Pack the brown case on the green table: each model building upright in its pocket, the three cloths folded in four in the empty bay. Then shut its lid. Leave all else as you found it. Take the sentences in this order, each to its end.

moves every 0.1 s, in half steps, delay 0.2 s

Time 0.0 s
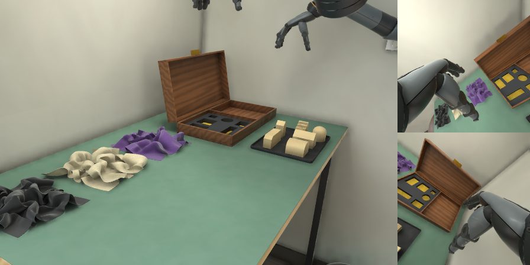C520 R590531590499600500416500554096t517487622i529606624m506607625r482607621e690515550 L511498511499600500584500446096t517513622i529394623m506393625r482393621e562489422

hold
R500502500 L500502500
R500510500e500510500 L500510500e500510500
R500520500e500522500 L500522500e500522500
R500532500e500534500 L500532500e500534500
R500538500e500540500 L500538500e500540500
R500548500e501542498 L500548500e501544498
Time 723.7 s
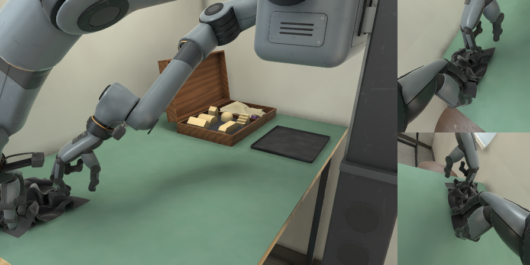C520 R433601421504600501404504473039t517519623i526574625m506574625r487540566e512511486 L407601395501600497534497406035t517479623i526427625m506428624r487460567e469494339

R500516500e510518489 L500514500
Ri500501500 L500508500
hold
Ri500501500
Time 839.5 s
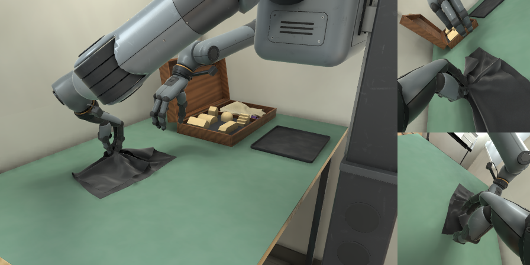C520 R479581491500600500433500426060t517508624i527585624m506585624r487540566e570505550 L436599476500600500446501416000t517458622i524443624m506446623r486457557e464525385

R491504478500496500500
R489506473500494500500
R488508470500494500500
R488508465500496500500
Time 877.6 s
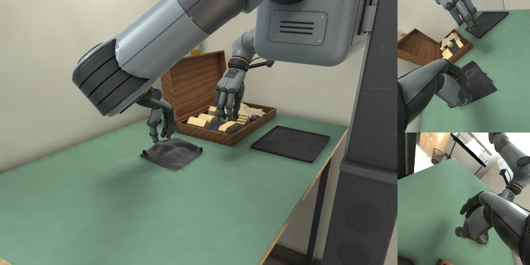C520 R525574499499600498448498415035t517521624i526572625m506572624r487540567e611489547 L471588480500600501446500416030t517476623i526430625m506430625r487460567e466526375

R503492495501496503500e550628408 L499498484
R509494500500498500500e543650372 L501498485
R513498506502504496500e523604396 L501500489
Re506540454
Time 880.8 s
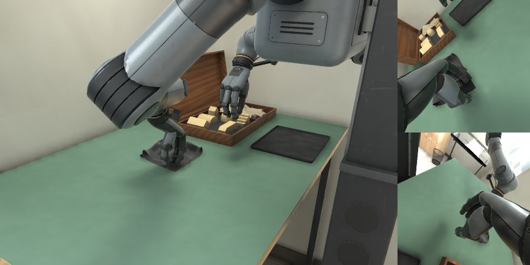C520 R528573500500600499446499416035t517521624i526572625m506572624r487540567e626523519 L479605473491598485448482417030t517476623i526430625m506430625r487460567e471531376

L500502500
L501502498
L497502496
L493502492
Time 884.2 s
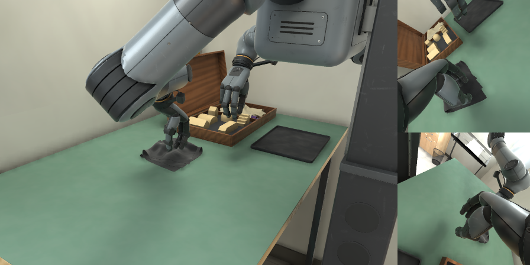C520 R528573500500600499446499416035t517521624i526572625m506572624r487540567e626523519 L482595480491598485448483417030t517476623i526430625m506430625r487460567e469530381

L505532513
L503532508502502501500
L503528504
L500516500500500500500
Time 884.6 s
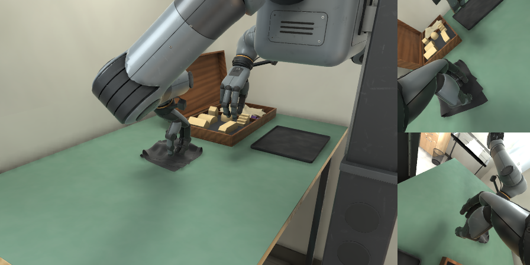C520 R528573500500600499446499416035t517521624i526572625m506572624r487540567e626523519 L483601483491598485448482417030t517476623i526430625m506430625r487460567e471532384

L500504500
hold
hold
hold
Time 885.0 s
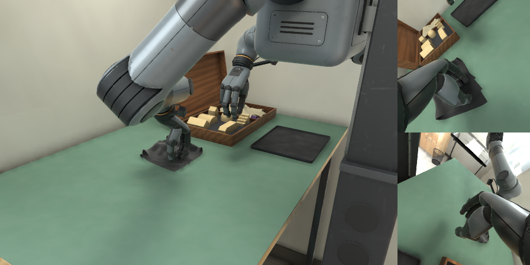C520 R528573500500600499446499416035t517521624i526572625m506572624r487540567e626523519 L483605483491598485447483417030t517476623i526430625m506430625r487460567e472533385

L500502500
hold
L500502500
L500502500
L500504500
hold
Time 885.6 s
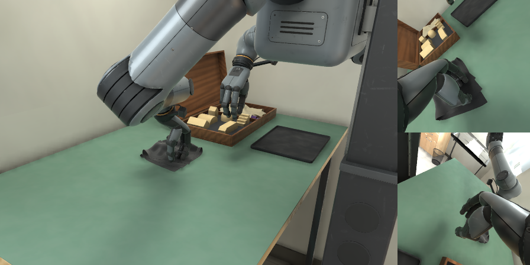C520 R528573500500600499446499416035t517521624i526572625m506572624r487540567e626523519 L483605483491598485447483417030t517476623i526430625m506430625r487460567e472533385

L501504498
hold
L498504499
hold
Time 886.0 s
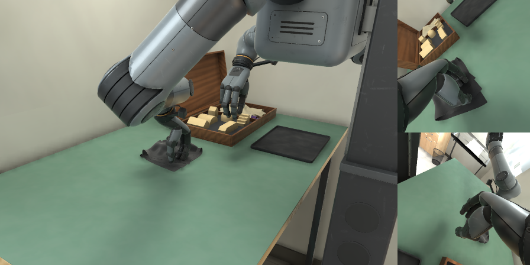C520 R528573500500600499446499416035t517521624i526572625m506572624r487540567e626523519 L483606483491599485447483417030t517476623i526430625m506430625r487460567e472534385

L497504496
L496502494
L494502490
L490504489
L488504488
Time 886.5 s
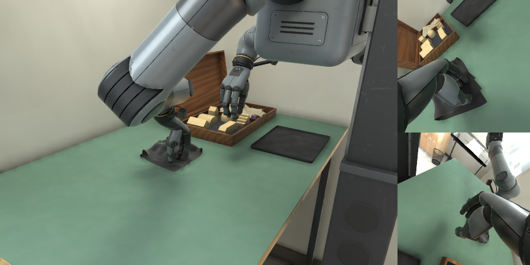C520 R528573500500600499446499416035t517521624i526572625m506572624r487540567e626523519 L483606483491599486447483417030t517476623i526430625m506430625r487460567e472533385

L488502488i500501500
L488502488
L488504488
L489504486m500500499
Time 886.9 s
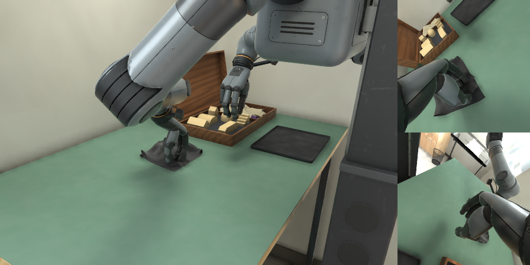C520 R528573500500600499446499416035t517521624i526572625m506572624r487540567e626523519 L481606481491599486447483417030t517476623i526429625m506430625r487460567e471533383

L489504486
L489502486
L488502488
L492504489m500500501
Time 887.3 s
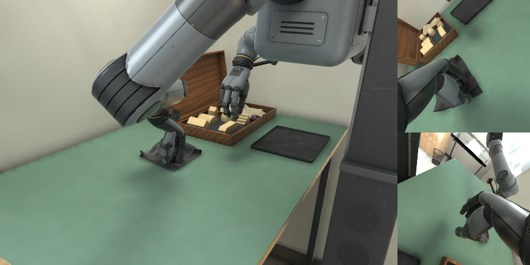C520 R528573500500600499446499416035t517521624i526572625m506572624r487540567e626523519 L479606478491599486447483417030t517476623i526430625m506430624r487460567e471532381

L494504493
Li500501500m500501501
L497504496
hold
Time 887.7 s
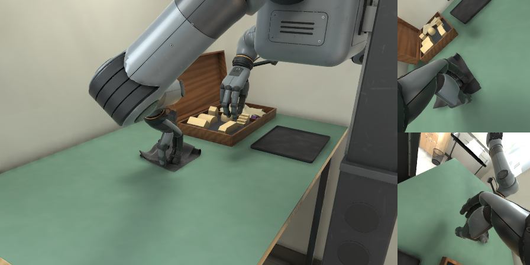C520 R528573500500600499446499416035t517521624i526572625m506572624r487540567e626523519 L477606477491599486447483417030t517476623i526430625m506429624r487460567e470531380

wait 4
L497502496
L496502494
L495502491
L494502489
L495502487m500499500
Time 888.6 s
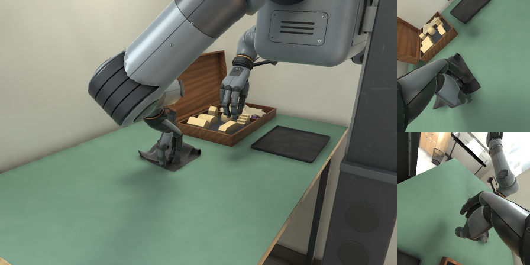C520 R528573500500600499446499416035t517521624i526572625m506572624r487540567e626523519 L477606476491599486447483417030t517476623i526430625m506430625r487460567e470531379

L494502489i500499500
L494502489
L496502489
L497502492
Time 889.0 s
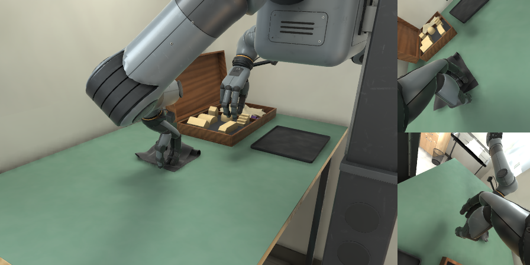C520 R528573500500600499446499416035t517521624i526572625m506572624r487540567e626523519 L476606474491599486447483417030t517476623i526430625m506430625r487460567e470531377

L497502492
Li500501500m500501500
hold
hold
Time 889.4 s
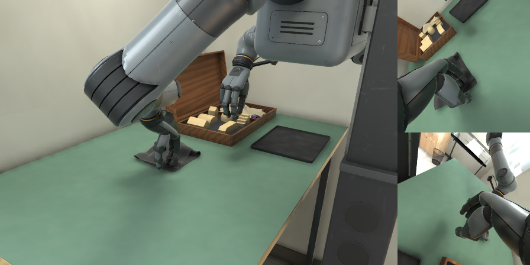C520 R528573500500600499446499416035t517521624i526572625m506572624r487540567e626523519 L475606472491599486447483417031t517476623i526429625m506429625r487460567e470530376

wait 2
L498502499
L500496500
L500488500
L498476499
L498462499
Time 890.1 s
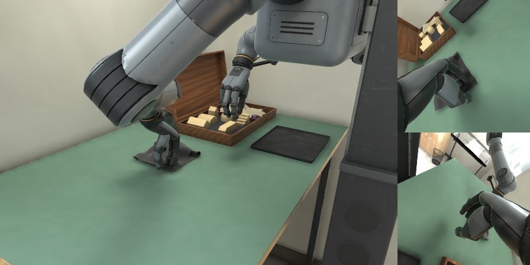C520 R528573500500600499446499416035t517521624i526572625m506572624r487540567e626523519 L475606472491598485447483417030t517476623i526430625m506430625r487460567e470530375

L495456506
L482458514503500499500
L471464524504500497500
L461472530504500495500
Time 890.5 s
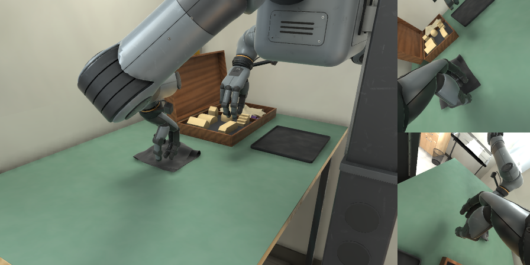C520 R528573500500600499446499416035t517521624i526572625m506572624r487540567e626523519 L475599472491599486447483417030t517476623i526430625m506430625r487460567e468528374

L457474535506500496500
L457476535506500496500
L457476535507500494500
L458476533507500494500
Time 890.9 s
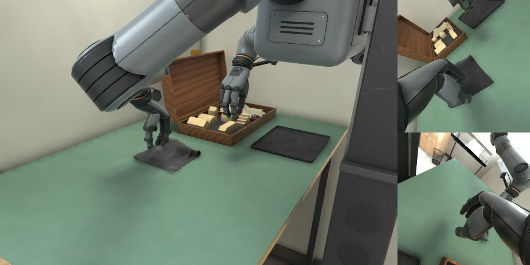C520 R528573500500600499446499416035t517521624i526572625m506572624r487540567e626523519 L467592478493599489447487416030t517476623i526430625m506430625r487460567e465525378

L455476534506500496500
L455478534506500496500
L458476533508500497500
L461478530506500496500
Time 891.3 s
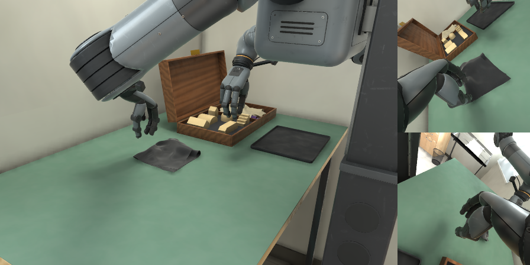C520 R528573500500600500446499416035t517521624i526572625m506572624r487540567e626523519 L458586486497600494447493416030t517476623i526430625m506430625r487460567e462523385

L468482525505500498500
L476486518
L486492511503500499500
L491496505
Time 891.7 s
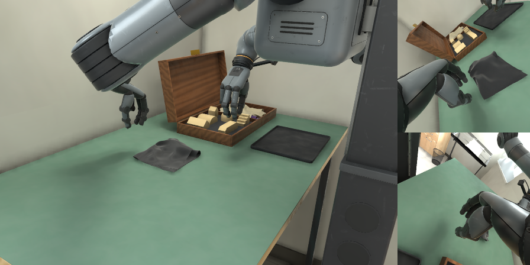C520 R528573500500600500446499416035t517521624i526572625m506572624r487540567e626523519 L449582493499600499446498416030t517476623i526430625m506430625r487460567e461521392

hold
hold
R488504501t500498500i500502500m500502501
R471508504497500501500t500495500i500505500m500505501
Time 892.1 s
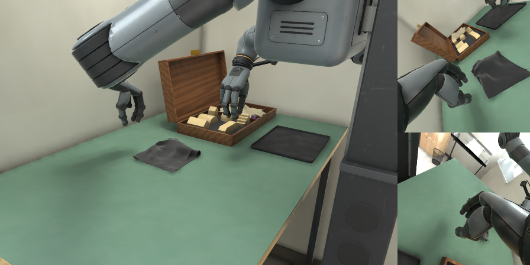C520 R528573500500600499446499416035t517521624i526572625m506572624r487540567e626523519 L447581494500600500446500416030t517476623i526430625m506430625r487460567e460520393

R451512506496500503500m500504500
R435516507496500503500
R428520508496500503500
R428520508496500503500
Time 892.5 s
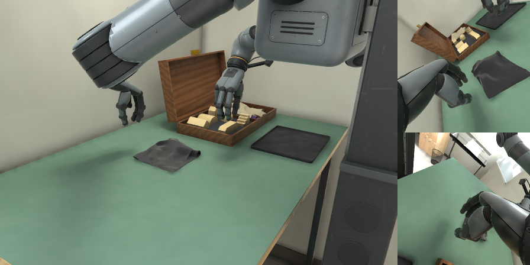C520 R522575500499600498446498416042t517518624i526576625m506576625r487540567e621527521 L447581494500600500446500416030t517476623i526430625m506430625r487460567e460520393

R430520509496500505500
R434522509496500505500
R441534512496500505500
R448544513496500505500
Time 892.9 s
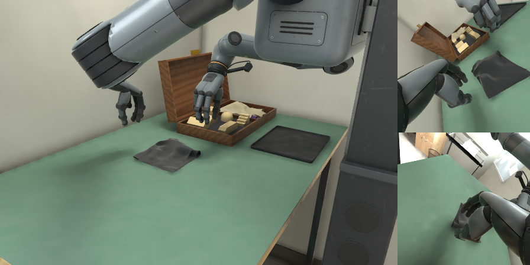C520 R506579502497600495447494415044t517517624i526577625m506577624r487540567e606533525 L447581494500600500446500416030t517476623i526430625m506430625r487460567e460520393

R451550515496500505500
R456552514
R466542511498502504500
R479528508498502504500
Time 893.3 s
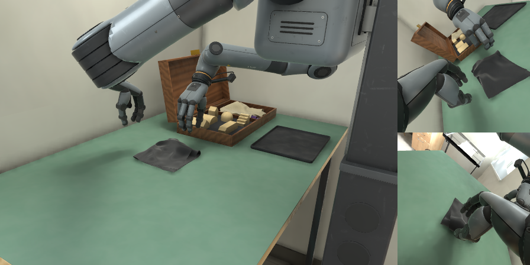C520 R494588504495599491448489416044t517517624i526577625m506577624r487540567e594537525 L447581494500600500446500416030t517476623i526430625m506430625r487460567e460520393

R489514504499500502500
R497504501
hold
hold
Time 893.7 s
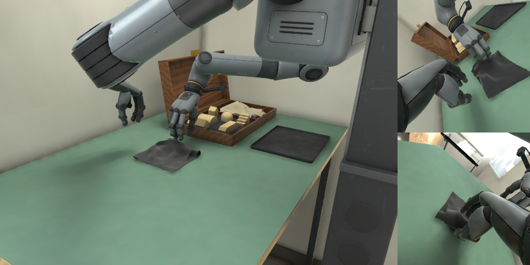C520 R488595506494599489447487416044t517517624i526577625m506577624r487540567e588539524 L447581494500600500446500416030t517476623i526430625m506430625r487460567e460520393

R498506499
R495514497
R491518496503500499500
R491522496
